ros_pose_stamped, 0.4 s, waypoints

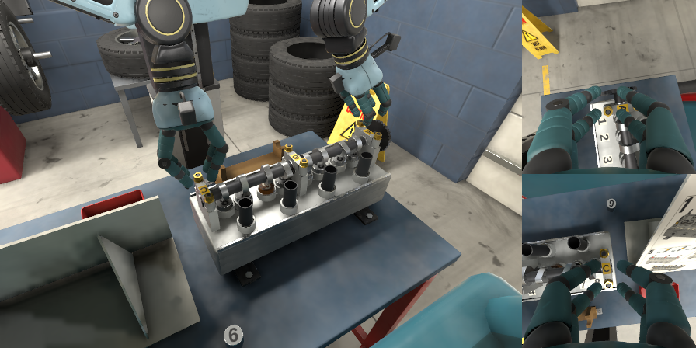R 443 -120 203, 28 -3 -96, -12 -99 0, 21, tips 19 -19 131, 19 18 131, -19 19 131, -19 -19 132. L 426 260 206, 8 49 -87, 99 -16 0, 20, tips 19 18 131, 19 -18 131, -19 -18 131, -19 19 131. Base. Camera 800 -191 509, -66 35 -66, 47 89 0
right_pose: {position: {x: 0.4427, y: -0.1204, z: 0.2035}, orientation: {x: 0.988, y: -0.060, z: 0.143, w: 0.006}}
right_gripper: {position: 0.0206}
right_thumb: {thumb_x: 0.0186, thumb_y: -0.0188, thumb_z: 0.1310}
right_index: {index_x: 0.0186, index_y: 0.0181, index_z: 0.1311}
right_middle: {middle_x: -0.0186, middle_y: 0.0188, middle_z: 0.1313}
right_ring: {ring_x: -0.0186, ring_y: -0.0186, ring_z: 0.1316}
left_pose: {position: {x: 0.4258, y: 0.2603, z: 0.2056}, orientation: {x: -0.734, y: -0.628, z: -0.197, w: 0.166}}
left_gripper: {position: 0.0200}
left_thumb: {thumb_x: 0.0186, thumb_y: 0.0182, thumb_z: 0.1313}
left_index: {index_x: 0.0186, index_y: -0.0180, index_z: 0.1312}
left_middle: {middle_x: -0.0186, middle_y: -0.0185, middle_z: 0.1309}
left_ring: {ring_x: -0.0186, ring_y: 0.0186, ring_z: 0.1311}
base: {forward: 0.0000, left: 0.0000, turn_left: 0.000}

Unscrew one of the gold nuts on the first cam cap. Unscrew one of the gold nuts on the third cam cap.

right_pose: {position: {x: 0.4331, y: -0.1319, z: 0.2030}, orientation: {x: 0.832, y: -0.534, z: 0.124, w: 0.081}}
right_gripper: {position: 0.0211}
right_middle: {middle_x: -0.0186, middle_y: 0.0191, middle_z: 0.1314}
right_ring: {ring_x: -0.0186, ring_y: -0.0185, ring_z: 0.1316}
left_pose: {position: {x: 0.4348, y: 0.2529, z: 0.2059}, orientation: {x: -0.946, y: -0.192, z: -0.255, w: 0.051}}
left_gripper: {position: 0.0203}
left_thumb: {thumb_x: 0.0186, thumb_y: 0.0191, thumb_z: 0.1314}
left_middle: {middle_x: -0.0186, middle_y: -0.0184, middle_z: 0.1309}
base: {forward: -0.0001, left: 0.0000, turn_left: 0.000}
